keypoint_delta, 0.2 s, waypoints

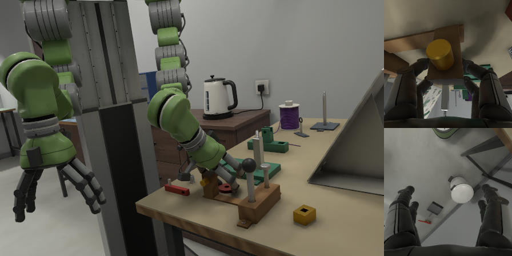R -290 243 519, 0 100 0, 100 0 -1, 126, tips 18 -74 147, 18 74 147, -18 74 147, -18 -74 147. L 58 297 686, 47 81 36, -61 0 79, 37, tips 18 24 147, 18 -29 146, -18 -21 145, -18 21 145. Base. Camera 322, -3 22 98, 99 12 0

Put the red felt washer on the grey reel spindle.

R500500500 L501497500509499490491499513t500496499i500505499m500500500r500500500 B500500500
